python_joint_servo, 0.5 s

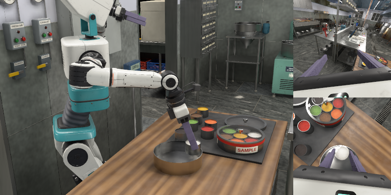R joints 67 110 -73 100 -85 64 4, 349 -627 85, 33 -8 -94, -23 -97 0, 57. L joints 82 65 -15 134 -94 91 58, 415 231 454, 87 -34 -35, -26 -93 27, 128. Torso joints 346. Base. Camera -122 -1672 637, 26 91 -31, 96 -28 -3
right.servo_j([1.166, 1.916, -1.281, 1.742, -1.482, 1.110, 0.075])
right.gripper.move(0.057)
left.servo_j([1.429, 1.140, -0.261, 2.338, -1.644, 1.593, 1.018])
left.gripper.move(0.128)
torso.move(0.346)
base.move(0.000, 0.000, 0.000)

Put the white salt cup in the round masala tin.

right.servo_j([1.177, 1.886, -1.406, 1.730, -1.514, 0.996, 0.083])
right.gripper.move(0.072)
left.servo_j([1.424, 1.144, -0.258, 2.340, -1.643, 1.590, 1.018])
torso.move(0.347)
